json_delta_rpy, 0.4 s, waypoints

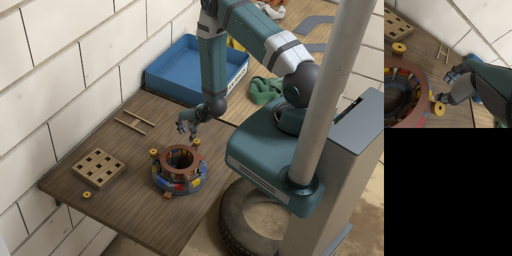R 472 -37 106, 0 0 -100, 99 -13 0, 36, tips 18 21 125, 24 72 125, 7 72 125. Base. Camera -299 812 1214, 48 -55 -68, -72 -69 5

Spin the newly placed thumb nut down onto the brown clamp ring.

{"arm": {"position": {"x": -23.3, "y": -22.8, "z": -2.4}, "rotation": {"roll": 0.1, "pitch": 0.1, "yaw": -3.7}, "grip": 0.58, "thumb": {"thumb_x": 0.4, "thumb_y": -18.4, "thumb_z": -0.2}, "index": {"index_x": 0.0, "index_y": 0.5, "index_z": 0.0}, "middle": {"middle_x": 0.0, "middle_y": -0.1, "middle_z": 0.0}}, "base": {"forward": -0.1, "left": 0.0, "turn_left": -0.1}}
